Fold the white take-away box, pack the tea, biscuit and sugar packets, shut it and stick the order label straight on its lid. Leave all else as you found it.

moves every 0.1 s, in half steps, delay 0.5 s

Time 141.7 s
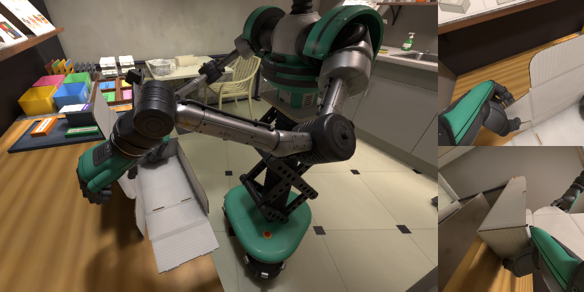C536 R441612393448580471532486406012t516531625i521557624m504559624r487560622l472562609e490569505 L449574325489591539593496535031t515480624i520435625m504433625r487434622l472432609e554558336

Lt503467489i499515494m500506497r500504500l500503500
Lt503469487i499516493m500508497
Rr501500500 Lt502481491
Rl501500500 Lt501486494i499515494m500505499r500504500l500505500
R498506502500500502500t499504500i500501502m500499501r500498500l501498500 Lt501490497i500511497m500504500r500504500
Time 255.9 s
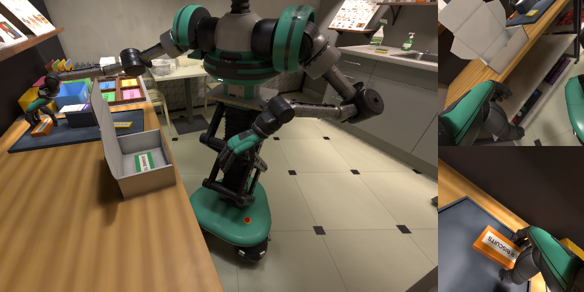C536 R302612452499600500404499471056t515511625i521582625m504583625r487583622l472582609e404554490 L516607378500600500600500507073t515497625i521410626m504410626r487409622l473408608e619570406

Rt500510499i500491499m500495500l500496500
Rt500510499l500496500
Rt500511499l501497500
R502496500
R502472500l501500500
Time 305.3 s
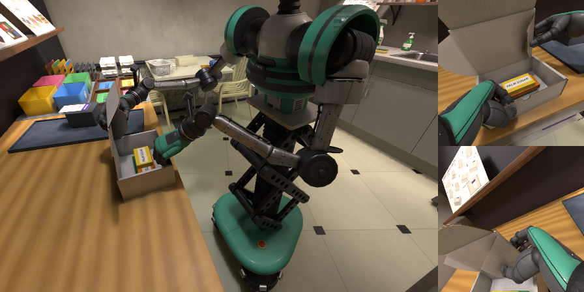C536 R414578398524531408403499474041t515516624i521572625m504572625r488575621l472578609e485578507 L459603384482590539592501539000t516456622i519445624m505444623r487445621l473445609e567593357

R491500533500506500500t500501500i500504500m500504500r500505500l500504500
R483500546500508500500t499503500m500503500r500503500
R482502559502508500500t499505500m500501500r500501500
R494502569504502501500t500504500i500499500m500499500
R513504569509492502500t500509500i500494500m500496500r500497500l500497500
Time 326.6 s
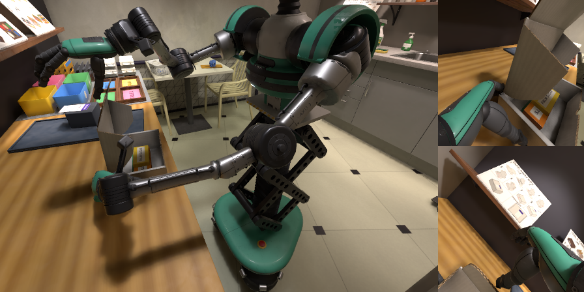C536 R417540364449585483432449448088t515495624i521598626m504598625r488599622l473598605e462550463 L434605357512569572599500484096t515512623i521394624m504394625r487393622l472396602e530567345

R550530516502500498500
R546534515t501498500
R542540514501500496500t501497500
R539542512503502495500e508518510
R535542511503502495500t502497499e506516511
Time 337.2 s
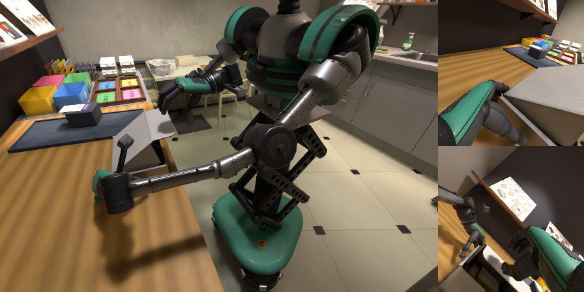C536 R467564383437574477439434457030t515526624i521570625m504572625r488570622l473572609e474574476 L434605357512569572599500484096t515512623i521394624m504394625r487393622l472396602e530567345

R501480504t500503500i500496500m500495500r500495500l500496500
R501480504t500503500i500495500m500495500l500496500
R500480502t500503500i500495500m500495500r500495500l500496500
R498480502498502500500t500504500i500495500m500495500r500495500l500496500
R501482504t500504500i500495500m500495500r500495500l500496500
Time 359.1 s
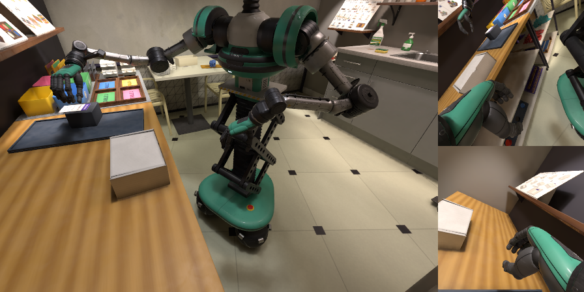C536 R368571427512590459497459409024t515527624i521566626m504566626r487567622l473568609e422557520 L518608406500600500597500474057t515489625i521417625m504417625r488416622l473417611e621570420

B490456541
B491460537
B491464533
B492468529
B493473525
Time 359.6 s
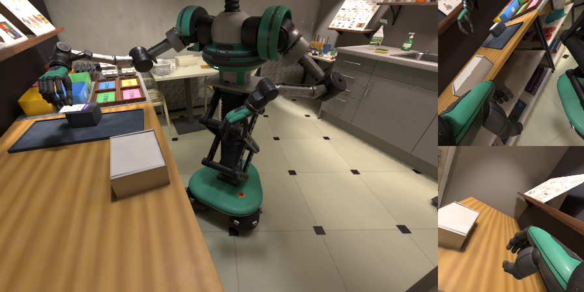C536 R364571420519590462513459410024t515527624i521566626m504566626r487567622l473568609e401557521 L516608426500600500600500492057t515489625i521417625m504417625r488416622l473417611e614570459

B494478520
B496484516
B497489511
B499494505
hold
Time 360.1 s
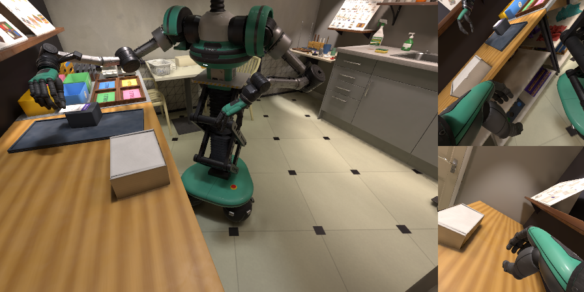C536 R362571414524590465525459412024t515527624i521566626m504566626r487567622l473568609e385557520 L512608441500600500600500505057t515489625i521417625m504417625r488416622l473417611e605570486

hold
hold
hold
hold
R471508545492502500500i500501500m500501500l500501500
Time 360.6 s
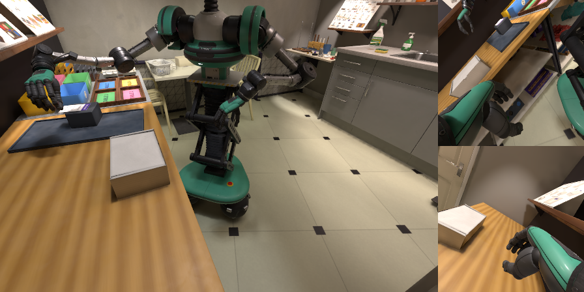C536 R362571412526590466529459414024t515527624i521566626m504566626r487567622l473568609e380557519 L510608446500600500599500510057t515489625i521417625m504417625r488416622l473417611e601570496

R443518590484504499500t500499500r500501500
R430524613482506500500
R430522615482504500500i500501500l500501500
R432522613482504500500
R432524611481504498500m500501500
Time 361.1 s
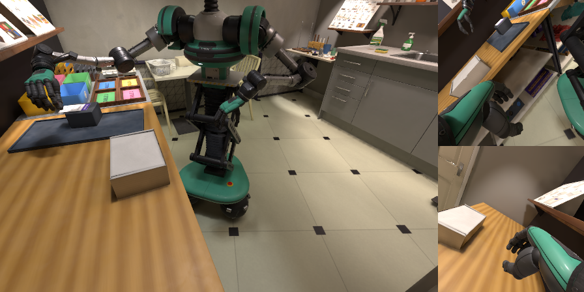C536 R362571412526590466529459414024t515527624i521566626m504566626r487567622l473568609e379557519 L510608446500600500599500510057t515489625i521417625m504417625r488416622l473417611e601570496

R432524611481504498500
R432524611482504500500t501499500r500501500l500501500
R432526611484504499500
R433528606484504499500
R438534595488502501500
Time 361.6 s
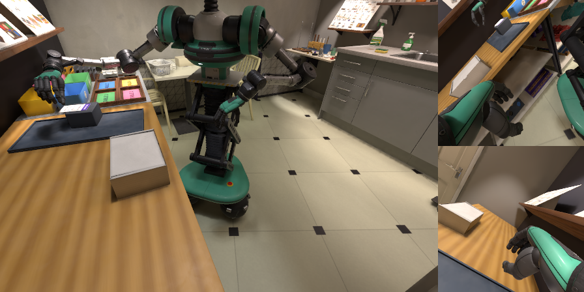C536 R345576438524584451526446420026t514527624i521567626m504567626r487568622l473570609e378564542 L510608446500600500599500510057t515489625i521417625m504417625r488416622l473417611e601570496

R446544583492502500500
R450552572
R456554561
R475536536
R493514514
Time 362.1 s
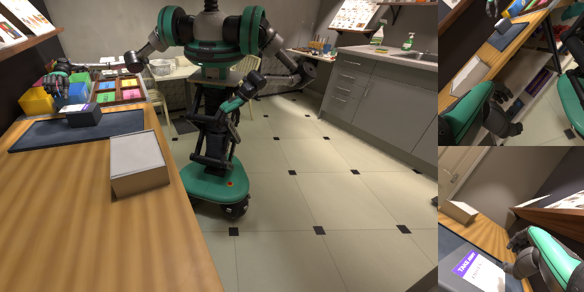C536 R327582466521574437522433429027t515526624i521568626m504568626r487569622l473571609e380567553 L510608446500600500599500510057t515489625i521417625m504417625r488416622l473417611e601570496

hold
R500498500
hold
R501502496
R510508478
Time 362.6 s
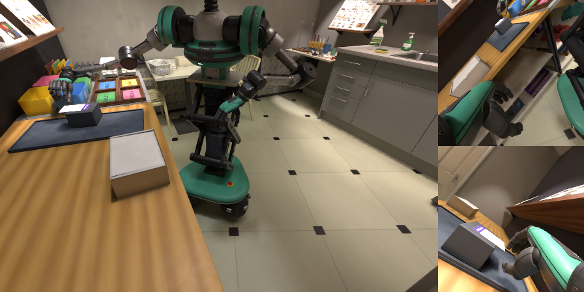C536 R315594483521571433521430432027t515526624i521568626m504568626r487569622l473571609e375560548 L510608446500600500599500510057t515489625i521417625m504417625r488416622l473417611e601570496

R518514457
R521514453
R519510457
R517506466
R514504470
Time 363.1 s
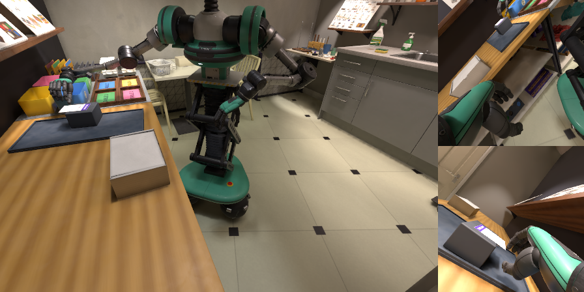C536 R315594483521572434521431431027t515526624i521568626m504568626r487569622l473571609e375560548 L510608446500600500599500510057t515489625i521417625m504417625r488416622l473417611e601570496

R513502473
R513500473
R513500475
R513500475
R509500484
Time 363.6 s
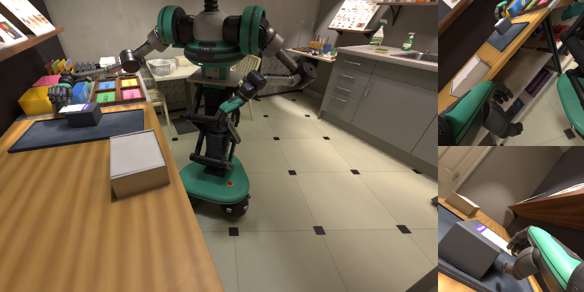C536 R320597472521572434521431431027t515526624i521568626m504568626r487569622l473571609e378565546 L510608446500600500599500510057t515489625i521417625m504417625r488416622l473417611e601570496

hold
hold
hold
R500496500t500505500i500494500m500494500r500494500l500495500e497496507
hold
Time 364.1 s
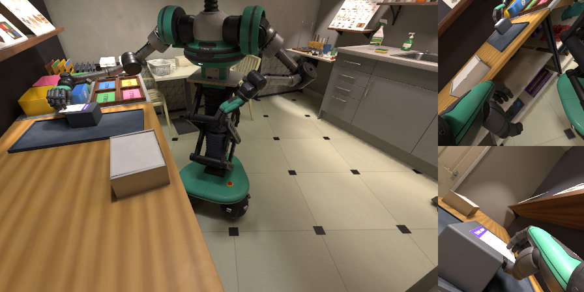C536 R323598465521572434521431431027t515526624i521568626m504568626r487569622l473571609e380568544 L510608446500600500599500510057t515489625i521417625m504417625r488416622l473417611e601570496

R500496502t500505500i500494500m500494500r500494500l500495500
Rt500504500i500493499m500500499r500494500l500495500
Rt500504500i500499499r500494500l500495500
Rt500504500r500494500l500495500
Rt499504500r500494499l500495500
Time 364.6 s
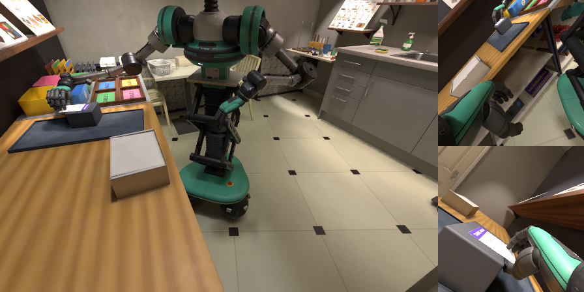C536 R324597464521572434521431431025t515527624i521567626m504567626r487568622l473570609e380568544 L510608446500600500599500510057t515489625i521417625m504417625r488416622l473417611e601570496

R500496500t499504500r500494499l500495500
R500492500498500498500t500505500i500501500l500495500
R500490500496500499500t500505500l500495500
R500490500494500499500t500501499r500504500l500499500
R500490500494500499500t501507497i499496499m500498499r500506500l500505500
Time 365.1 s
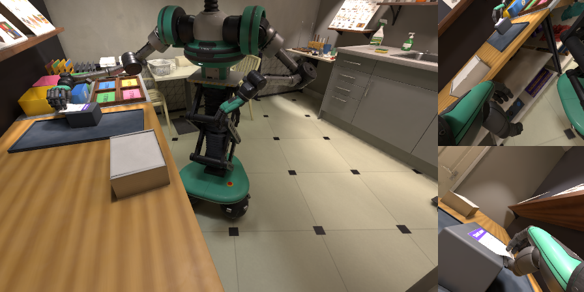C536 R324597465521572434521430431014t516534624i521562625m504564625r487557622l473561609e380567545 L510608446500600500599500510057t515489625i521417625m504417625r488416622l473417611e601570496

R500490500496500499500t501512495i499493498m500496499
R500490500496500499500t501515495i499491498m500495499
R498492500496500499500m500495499
R500496500t501507497i500494498
Rt501504498i500494498
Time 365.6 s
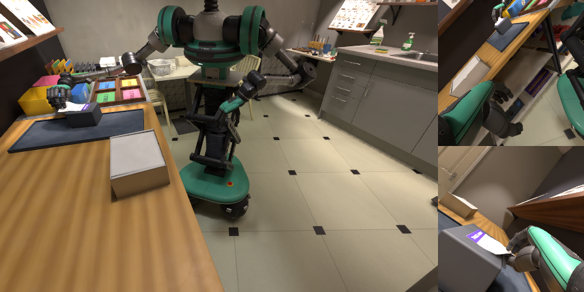C536 R324595465521570432521429433010t515539625i521563625m504565625r487552621l473554609e380568545 L510608446500600500599500510057t515489625i521417625m504417625r488416622l473417611e601570496

R500498500m500498499
Ri500493498m500497499l500499500
R500498500
R500488500498500498500t500505499
R502478502t500506498
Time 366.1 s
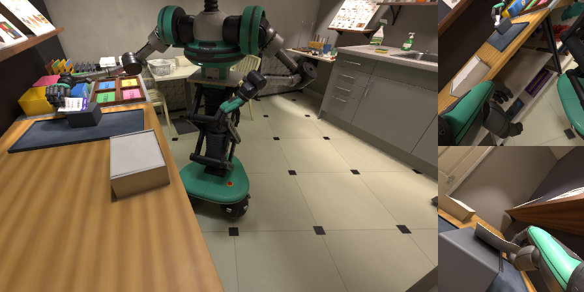C536 R324593465522567429520426436000t516548621i520559624m504561624r487557621l473560609e380568545 L510608446500600500599500510057t515489625i521417625m504417625r488416622l473417611e601570496

R502474502498500498500m500497499r500499500
R502470502496500499500i500493497l500499500
R500462500
R500456500m500496498
R500448500
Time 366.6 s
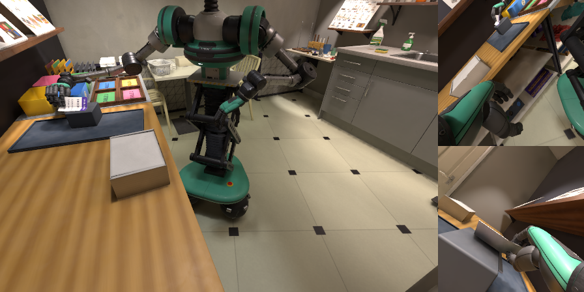C536 R324592464522567429520425436000t516547621i521558624m504560624r487557621l473559609e380568545 L510608446500600500599500510057t515489625i521417625m504417625r488416622l473417611e601570496

R500442500t499506498
R500440500
R500444498
R500464498e494490509
Re495492507
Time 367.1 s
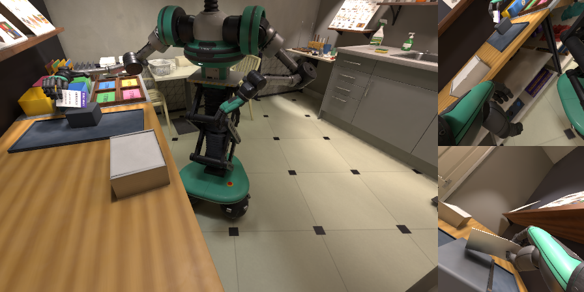C536 R324583465523565427519424438000t516547622i521558624m504560624r487557621l473558609e380568548 L510608446500600500599500510057t515489625i521417625m504417625r488416622l473417611e601570496

hold
hold
hold
hold
hold
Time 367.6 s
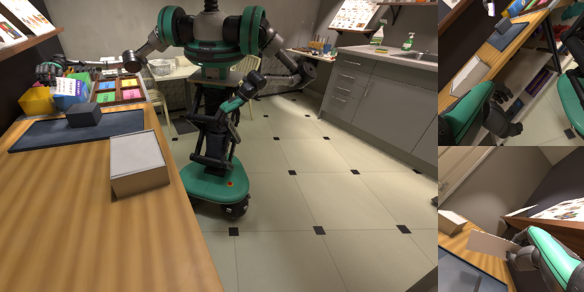C536 R324570465523565427519424438000t515547622i521558624m504560624r487557621l473558609e379565550 L510608446500600500599500510057t515489625i521417625m504417625r488416622l473417611e601570496

hold
Rt500505498i499492497m501495498
hold
hold
R536502476496512501500
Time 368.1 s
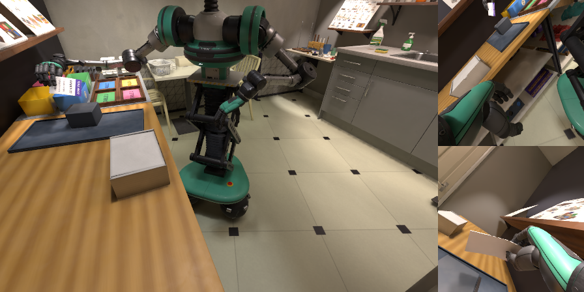C536 R324570465523565427519424438000t515547622i521558624m504560624r487557621l473558609e378565551 L510608446500600500599500510057t515489625i521417625m504417625r488416622l473417611e601570496

R572504452493524504500
R594504443491532504500
R605500437489536506500
R612502431487540507500
R616504428487540507500e576546533
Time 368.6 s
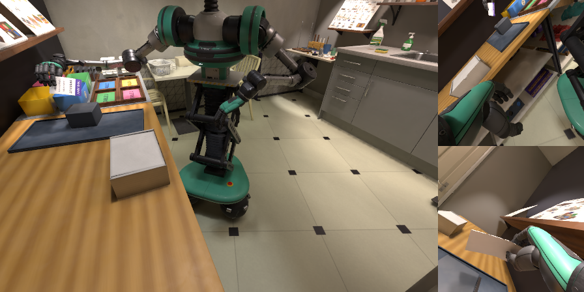C536 R324569464522565427519424438000t515547622i521557624m504559624r487557621l473558609e378565551 L510608446500600500599500510057t515489625i521417625m504417625r488416622l473417611e601570496

R594500443487532505500e551526526
R551496471
R515498493496504501500
hold
hold
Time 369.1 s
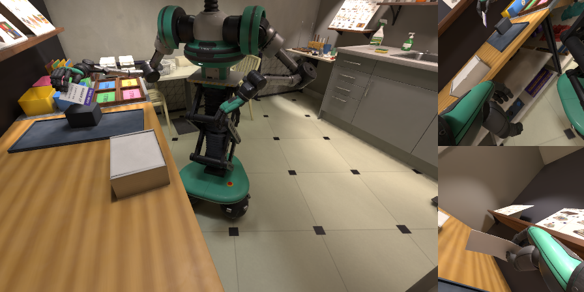C536 R349570447495558419503419441000t515547622i521557624m504559624r487557621l473558609e398583561 L510608446500600500599500510057t515489625i521417625m504417625r488416622l473417611e601570496

hold
hold
B502505494
B505514483
B509524469
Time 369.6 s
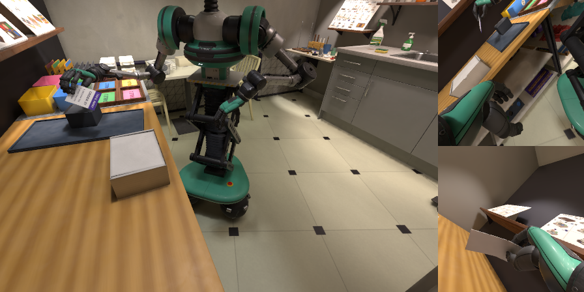C536 R359570442485554417498416446000t515547622i521557624m504559624r487557621l473558609e404587565 L510608446500600500600500510057t515489625i521417625m504417625r488416622l473417611e601570496

B513534457
B518543446
B521551437
Rm500495497r500499500 B524556429
B526559424
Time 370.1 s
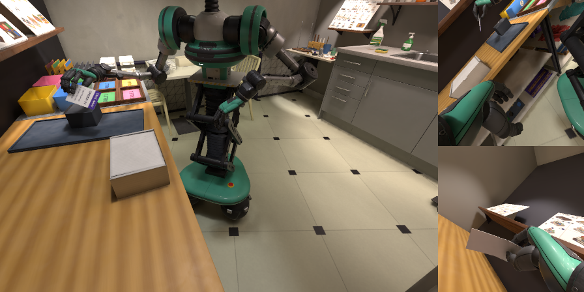C536 R358570444483554418496416446000t515547622i521557624m504559624r487557621l473558609e407587565 L510608444500600500600500507057t515489625i521417625m504417625r488416622l473417611e602570492

B527560422
B526560423
B525558426
B522554432
B519547440
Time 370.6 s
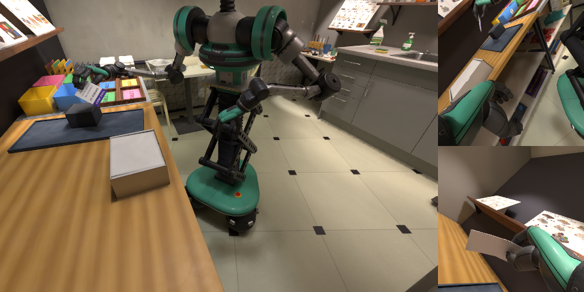C536 R361570457465554423485416448000t515547622i521557624m504558624r487556621l473558609e433587564 L509608423500600500599500485057t515489625i521417625m504417625r488416622l473417611e609570453

B516539450
B512530461
B508520475
B503510489
hold
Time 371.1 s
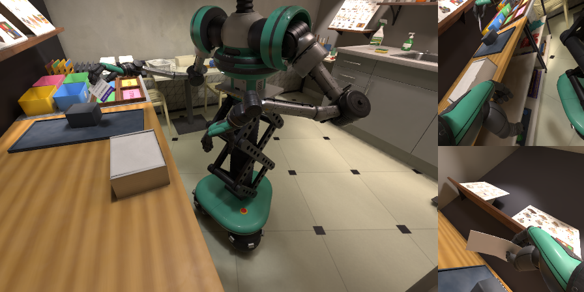C536 R368570470446554436472416453000t515546622i521557624m504558623r487556621l473558609e466587556 L501608399500600501591501459057t515489625i521417625m504417625r488416622l473417611e605570402

hold
hold
hold
hold
hold
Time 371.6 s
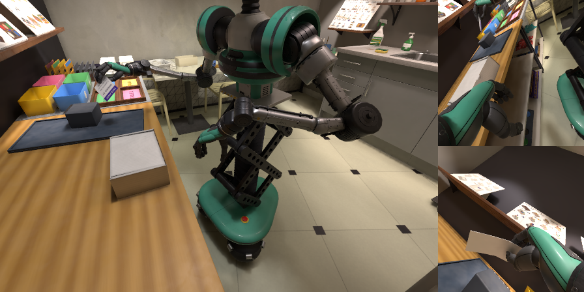C536 R371570475440554441467416456000t515546622i521557624m504558623r487556621l473558609e479587549 L496608391500600501587500450057t515489625i521417625m504417625r488416622l473417611e599570379

hold
hold
hold
hold
R527490464500504500500 L489478488500494498500t500503500i500497500m500497501r500498500l499494498
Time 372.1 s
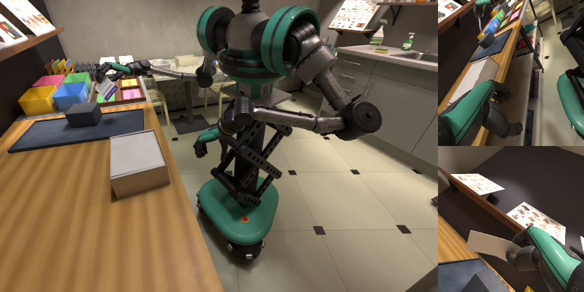C536 R371570475440554441467416456000t515546622i521557624m504558623r487556621l473558609e479587549 L497608391500600500587500450057t515489625i521417625m504417625r488416622l473417611e599570379

R554478429500508498500e524518479 L477454476501488496500r500497500
R569470412500510498500e541546424 L471444469501484496500t500505500i500495500m500495500r500495500l499493498
R567470412500512500500e554560380 L473446469501484496500t500503500i500498500m500498500r500497500l499495499
R565472413500512500500e554546380 L473446469501484496500t500505500i500495500m500495500r500495500l499493498
R566472414500512500500e547528402 L471444471501484496500t500503500i500497500m500497500r500497500
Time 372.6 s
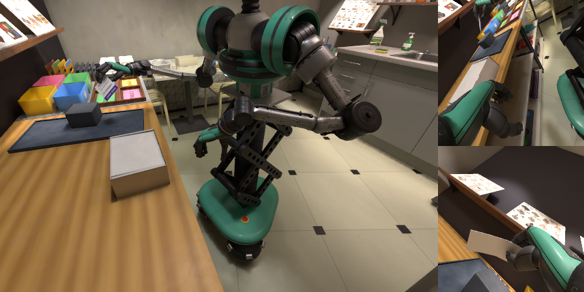C536 R371570475440554442467416457000t515546622i521557624m504558623r487556621l473558609e479587549 L496608391500600500587500451057t515489625i521417625m504417625r488416622l473417611e599570379

R566476416500510500500e543514423 L472444473501484496500t500506500i500494500m500494500r500495500l500494498
R566482416498510502500e547508431 L472446473501484496500t500503500i500497500m500497500r500497500
R566488416497512505500e554502435 L471446471501484496500t500506500i500495500m500494500r500495500l500495498
R561494422497510505500e552498446 L474448473502486498500
R539496451498506502500e517498484 L484466483500490498500
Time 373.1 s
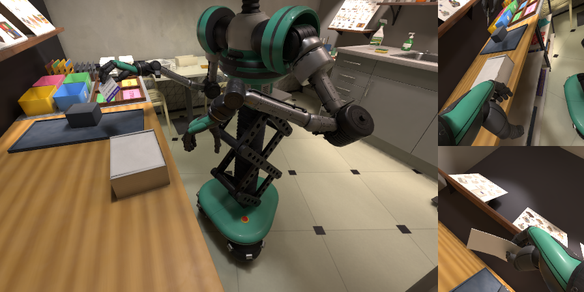C536 R388563453435555447462416461000t515546622i521557624m504558623r487556621l473558609e490596529 L489594383504600501593497463070t515496625i521411626m504411626r488410622l472410609e589570372

R515498483i500491497m500496498e475502528 Li500499500
Re452502553
Re445498557
R498500502e443494557
Re440490556 L500500498
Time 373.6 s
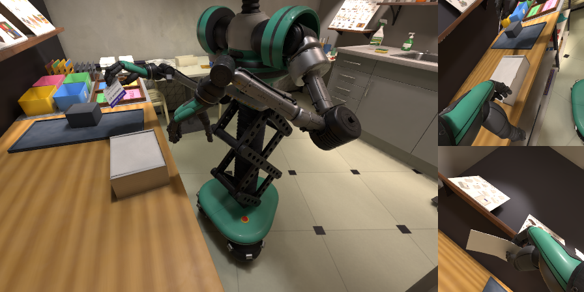C536 R404560432429552452460415466000t515546622i521557624m504558623r487556621l473558609e503598511 L482580376508600503597493476084t515503625i521404626m504403626r488404622l472403606e577568365

Re438486554
Re436480553
R502500498498502502500t501507497e441478541 L498496498t500503500i500497500m500497500r500497500l500498499
R526504468497504505500e489500488 L489476488500494500500
R551508434495508505500e539520434 L479458478502488498500t500503500i500497500m500497500r500496500l500497498
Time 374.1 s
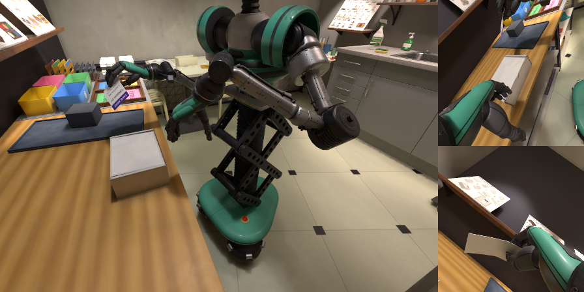C536 R405560431429552453460415466000t515546622i522556624m504558623r487556621l473558609e493598521 L482580376508600502597493477085t515503625i521403626m504403626r488403622l472403606e576567365

R568512414493510508500e545522421 L473448471501486496500t500503500i500497500m500497500r500496500l500497498
R569516412492510512500e513510438 L469448470501486496500t500503499i500497499m500496499r500496500l500496498
R568524414491510514500e483502448 L462452475501486496500t500503499i500497499r500496500l499495497
R566526418489510515500e464494446 L453456481501486496500m500497500
R566528418489510515500e460490439 L444464487500488498500t500503499i500495498m500497500r500497500l499496498
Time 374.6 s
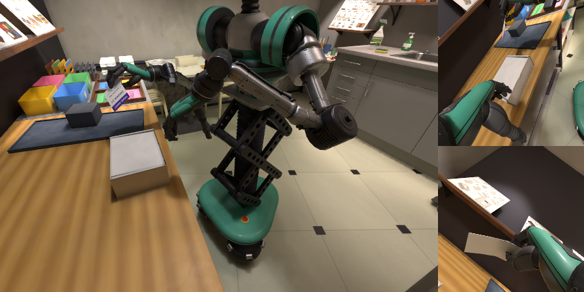C536 R408560427427550453461414469000t515546622i522556624m504558623r487556621l473558609e481595530 L480576375508600503598492480091t515506625i521400626m504400626r488401622l472402605e574567364

R566530416489510515500e482490426 L433472492500490498500t500501500i500496499m500499501r500499500l499497498
R566530416489510515500e508490414 L416484499t500502499i500495498m500499500r500499500l500496498
R563528421489510515500 L399496507500498500500l500498499
R541518450 L389506515
L389508517i500499500
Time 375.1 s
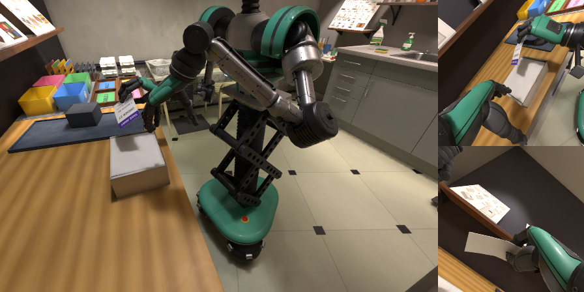C536 R425566404418538457468408480000t515546622i522556624m504558623r487556621l473558609e482597513 L470564368512599505599488492096t515510624i521399626m504395625r487395622l473400604e558562359

L428504515
hold
L500500500
hold
hold
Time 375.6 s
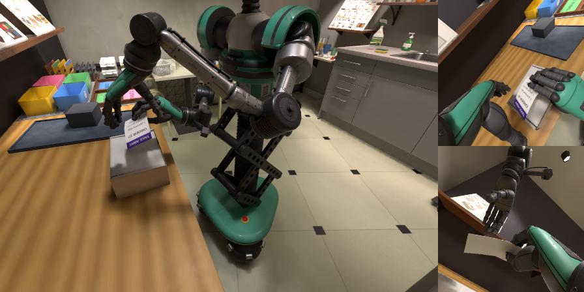C536 R439572387411525462477403490000t515546622i522556624m504558623r487556621l473558609e483594494 L446562369514599506599486496096t515512623i521394624m504394625r487393622l472395602e535557362

hold
L497500503
R498500502
hold
hold
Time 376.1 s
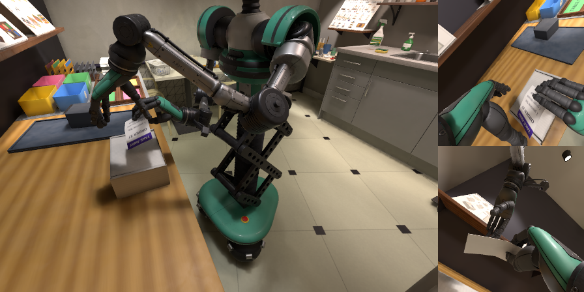C536 R439572387412526461476403489000t515546622i522556624m504558623r487556621l473558609e483594494 L440562370513599506599487496096t515512622i521394624m504394625r487393622l472395602e528555364

hold
hold
L500500500
hold
hold
hold
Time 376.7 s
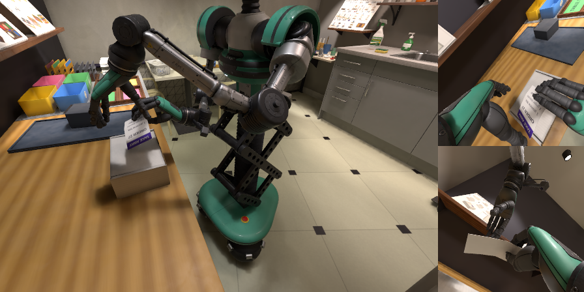C536 R439572387412526461476404489000t515546622i522556624m504558623r487556621l473558609e483594494 L439563371513599506599487496096t515512622i521394624m504394625r487393622l472395602e528556364

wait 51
L497522525
Rt500505498i499494497m500498499 L495546546500498500500
Rt500504499i499495498 L503562542t501500501
Rt500503499i499496498m500499499 L511560522500504500500
Rm500499500 L499550504502522502500
Ri499497499 L479536498505542503500
Rt500503499m500499500 L467526501507554503500
Ri500497499 L466520505509560504500
Rt501502500 L470516511509564504500
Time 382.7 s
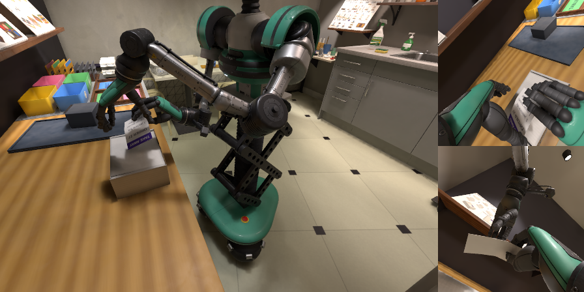C536 R438572387412526461476404489000t515546622i521556624m504558623r487556621l473558609e483594494 L439571377513599506599487497096t515513622i521394624m504394625r487393622l472395602e530560366

L473514516507564505500
Rt501503499 L476512521507564505500
Rl500499500 L477510525509564504500
L476510530507558505500
L476510530505548505500
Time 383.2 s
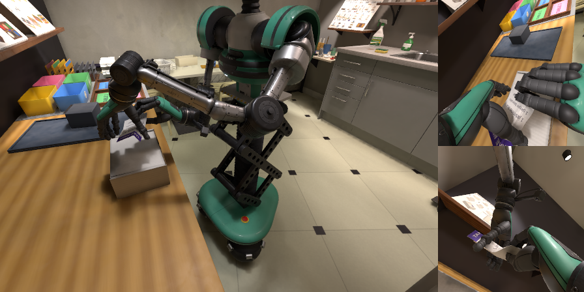C536 R438572387412526461476404489000t515545623i520557624m504558624r487556621l473558609e483594494 L434580378513599506591490460096t516512623i521394624m504394625r487393622l472395602e526561369

L485506515503532503500
L495494497502518502500
L496464480500508500500
L493438475t500498500i500501500m500501500r500501500l500501501
L495440475498498500500
